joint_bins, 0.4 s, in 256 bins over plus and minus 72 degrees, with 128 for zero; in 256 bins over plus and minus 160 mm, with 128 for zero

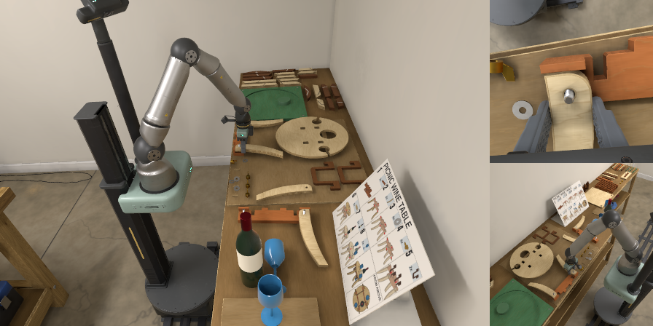R joints -35 29 3 120 0 33 42, 377 260 43, -4 -1 -100, 7 100 -1, 40. Torso joints 540. Base. Camera 501 -976 929, -8 78 -62, 100 4 -8

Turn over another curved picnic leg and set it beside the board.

131 130 130 126 131 131 126 70 128 128 128 128
